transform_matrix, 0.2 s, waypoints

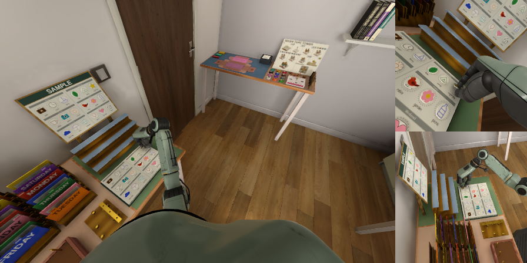R 690 -60 38, 10 9 -99, 81 57 13, 0, tips 19 43 149, 22 69 150, 8 52 90, -14 48 80. Base. Camera 95 -45 722, 55 -38 -75, -57 -82 0
matrix: -0.578 0.810 0.103 0.690 0.816 0.571 0.088 -0.060 0.012 0.134 -0.991 0.038; gripper: 0.000; thumb: 0.019 0.043 0.149; index: 0.022 0.069 0.150; middle: 0.008 0.052 0.090; ring: -0.014 0.048 0.080
base: 0.000 0.000 0.000

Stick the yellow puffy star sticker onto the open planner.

matrix: -0.577 0.817 0.004 0.688 0.817 0.577 0.008 -0.062 0.004 0.008 -1.000 0.033; thumb: 0.020 0.043 0.149; index: 0.021 0.069 0.150; ring: -0.013 0.048 0.080
base: 0.000 0.000 -0.001
